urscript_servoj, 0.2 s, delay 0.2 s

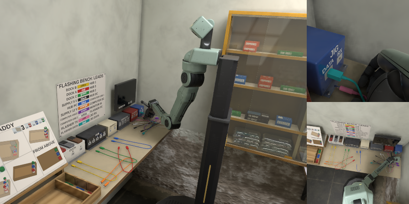R joints 43 19 82 -16 -60 62, 562 -480 -2, 44 -2 -90, -6 -100 0, 15, tips 23 32 128, 23 80 130, 8 52 90, -13 48 80. Torso joints 604. Base. Camera -184 1369 817, 33 -89 -31, -93 -37 7
servoj([0.7566, 0.3346, 1.4316, -0.2763, -1.0482, 1.0804])
rq_move(222)
set_thumb([0.023, 0.032, 0.128])
set_index([0.023, 0.080, 0.130])
set_middle([0.008, 0.052, 0.090])
set_ring([-0.013, 0.048, 0.080])
set_torso([0.604])
set_base([0.000, 0.000, 0.0000])

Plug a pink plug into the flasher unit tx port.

servoj([0.7554, 0.3347, 1.4255, -0.2785, -1.0459, 1.0819])
rq_move(240)
set_thumb([0.022, 0.036, 0.128])
set_index([0.024, 0.072, 0.130])
set_middle([0.008, 0.053, 0.090])
set_base([0.000, 0.000, 0.0001])
